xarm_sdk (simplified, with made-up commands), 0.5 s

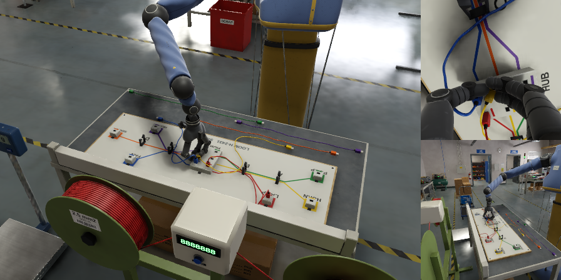R 766 -430 51, 6 5 -100, -82 58 -2, 0, tips 0 -14 159, 15 0 158, -15 17 161. Base. Camera 1975 -197 1184, -76 -10 -64, -13 99 0
arm.set_servo_cartesian([765.5, -429.6, 50.9, -178.9, 4.5, -125.2])
arm.set_gripper_position(1)
arm.move_thumb(0.0, -14.5, 159.0)
arm.move_index(15.2, -0.2, 157.7)
arm.move_middle(-15.2, 16.6, 161.1)
base.move(0.0, 0.0, 0.0)

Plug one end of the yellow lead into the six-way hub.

arm.set_servo_cartesian([762.9, -428.1, 65.8, -178.9, 4.0, -125.2])
arm.set_gripper_position(0)
arm.move_thumb(0.0, -1.1, 151.1)
arm.move_index(15.2, -5.7, 154.6)
arm.move_middle(-15.2, 3.8, 155.1)
